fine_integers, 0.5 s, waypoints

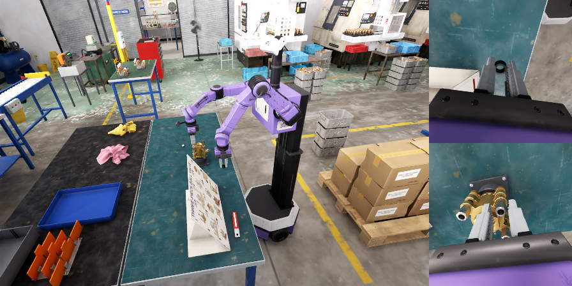R 600 -32 158, 0 0 -100, -13 -99 0, 29. L 461 211 102, 0 0 -100, -98 21 0, 21. Base. Camera 734 1254 982, -18 -81 -55, -97 25 -6
60045,-3180,15776,31316,-1980,-35,2920,46060,21100,10161,-19698,24456,12,2058,0,0,0

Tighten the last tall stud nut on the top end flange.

60074,-3173,15742,31080,4328,-20,2920,46061,21115,10138,-19695,24458,13,1087,-1,0,-1
